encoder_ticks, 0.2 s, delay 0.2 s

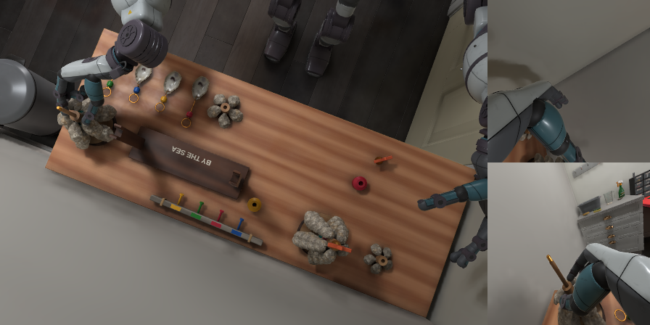R joints 22 37 -16 114 -20 -83 136, 693 -440 150, 81 -5 -58, -5 -100 0, 19, tips 22 30 153, 23 85 155, 9 54 83. L joints 14 23 18 129 24 -57 104, 656 392 334, 83 -54 -14, -49 -82 29, 119, tips 21 14 152, 30 -130 154, 6 -130 154. Torso joints 524. Base. Camera 730 10 1166, -7 -3 -100, -36 93 0
2299,2473,1866,3345,1820,1106,3590,19,22,30,153,23,85,155,9,54,83,2203,2307,2254,3521,2317,1399,3233,119,21,14,152,30,-130,154,6,-130,154,524,0,0,2048

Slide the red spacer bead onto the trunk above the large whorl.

2251,2499,1885,3395,1841,1127,3583,29,21,22,153,22,93,155,9,54,92,2202,2306,2255,3523,2317,1399,3234,119,21,13,152,30,-130,154,6,-130,154,525,0,0,2048
